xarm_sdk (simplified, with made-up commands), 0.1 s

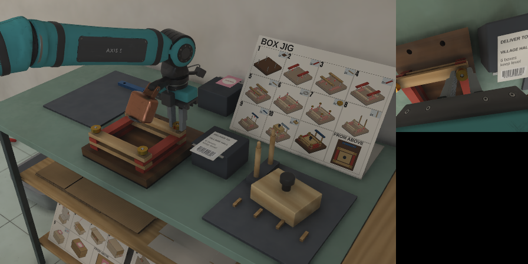R 626 -224 98, 0 0 -100, -15 -99 0, 25. Base. Camera -252 -759 730, 74 40 -54, 47 -88 -1
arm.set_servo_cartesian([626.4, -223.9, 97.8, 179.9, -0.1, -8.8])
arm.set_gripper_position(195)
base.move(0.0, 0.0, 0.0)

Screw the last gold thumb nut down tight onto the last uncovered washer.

arm.set_servo_cartesian([626.8, -223.6, 97.6, 179.8, 0.0, -8.8])
arm.set_gripper_position(311)
base.move(0.1, 0.0, 0.0)
